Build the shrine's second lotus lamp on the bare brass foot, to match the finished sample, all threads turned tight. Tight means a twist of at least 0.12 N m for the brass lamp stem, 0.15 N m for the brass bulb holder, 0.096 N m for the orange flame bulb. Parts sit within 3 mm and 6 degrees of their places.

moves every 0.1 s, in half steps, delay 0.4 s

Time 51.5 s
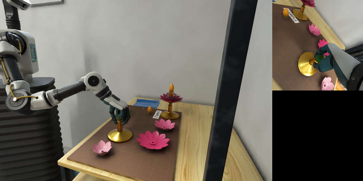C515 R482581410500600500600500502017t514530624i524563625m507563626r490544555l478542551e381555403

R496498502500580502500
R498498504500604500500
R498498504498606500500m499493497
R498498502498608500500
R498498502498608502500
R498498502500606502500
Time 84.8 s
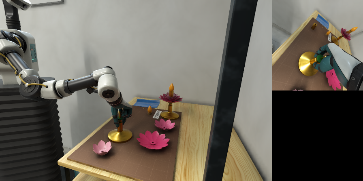C515 R482582410500600499559501581018t515530624i524563625m506564625r490540559l479540554e394542401

R496496502500606498500i499494498
R496496502498610500500r500501499
R498496502498616500500
R498496502498618500500
R496496502498620500500m499493497r500502499
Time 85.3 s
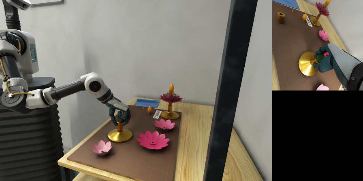C515 R482582410500600501598500520018t515531624i524563626m507565625r490541557l478541551e381553400

R496496502498618502500
R496496502498618502500
R496496502498620502500
R496494502498616502500
R498494502498612502500
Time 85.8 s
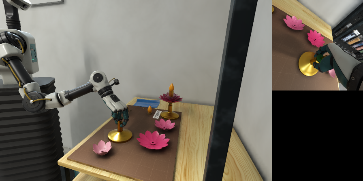C515 R483582411501600501564501423018t516531624i524563625m506565625r490543556l478542551e388560424

R498494502500596502500
R496494502500576502500
R496494504500562502500t508509498m500495499
R498494502500558500500
R498496502500546500500
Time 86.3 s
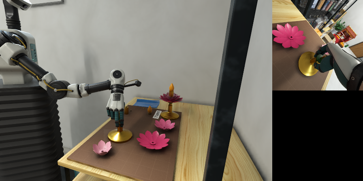C515 R483582410501600500486500401017t511531624i524562625m506563624r490543556l478542551e406545440

hold
R496496504500508500500
hold
hold
R496496504500494500500t505507498i499496499m500496498
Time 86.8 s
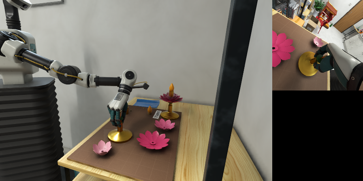C515 R483582410500600500448500415017t513530624i524562625m506564625r490543556l478542551e416529444

R496496504500486500500t501502500i500499500m500498500
R494496504500466500500t499499500i500501500m500501500
R494496502500448500500t499497500i500503500m500503500
R494496502500436500500t499495500i500505500m500505500
R496496502500422500500t500494500i499507500m500506500r500498504l500499504
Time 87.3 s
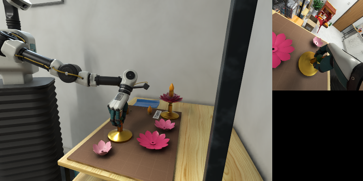C515 R483582410500600500451500413018t515530624i524563625m506564625r490543556l478542551e415530444

R496498500500406500500t501495500m500504500l500499503
R496498500500394500500i499503500r500498507l501498506
R494496500500392500500r500499504l500500503
R496494500500392498500i500499500r500500504l500500503
R496496500500392498500r500500502l500500502
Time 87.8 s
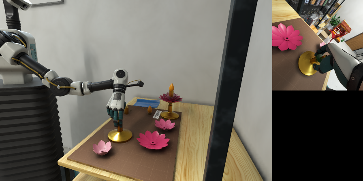C515 R483582411500600501506501400031t514524624i524571626m506571625r490542559l478541553e402550439

R498496502500392500500r500500502
R498496502500390500500r500500502
R498496500502390500500l500500501
R496496500502392500500r500499501
R496496500502392500500
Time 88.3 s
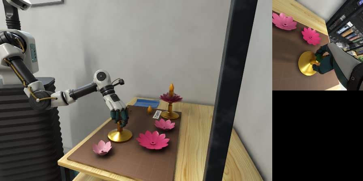C515 R482582411499600499587500451033t515523624i524571626m506571625r490541564l478540558e386560421

R498496500502394500500l501499501
R500496498504398500500
R500494498504400500500
R500494498502402500500
R500494498502404500500
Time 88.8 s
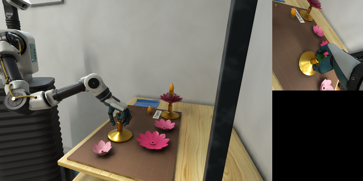C515 R482582410499600498592501539033t515523624i524571626m506571625r490540566l479539559e382552399

R500494502502412500500
R498494504502444500500
R496494504500474500500
R494496500
hold
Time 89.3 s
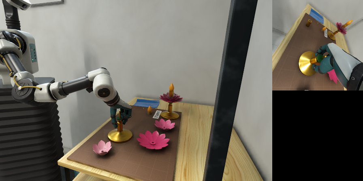C515 R482582410500600500539500592033t515523624i524571626m506571625r490540566l479539560e397540402

hold
hold
hold
R498496502
R498496502
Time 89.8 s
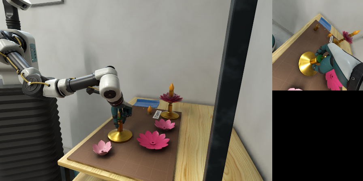C515 R482582410500600500533500594033t515523624i524571626m506571625r490540566l479539560e400538405

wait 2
Rt500506501i500494500m500493500
Rt500510501m500489500
Rt500510500i500494500m500495500
Ri500494500m500495500
Rt501506498i500496499m500496498
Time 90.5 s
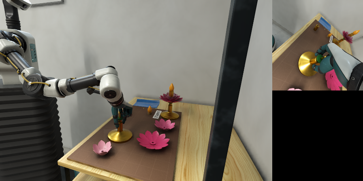C515 R482582410500600500533500594031t515524624i524570626m506570625r490540566l479539560e400538405

Rt502515495i499493497m500491496r500501498l500500498
R498496502500506500500r500500497
R496496500500524500500t502514496i499495498m500493497l501500497
R496496500500544500500t502516495i499494499m500492497r500500497
R496498500500554500500t503518494i499493498m499491496r500500497l501501497
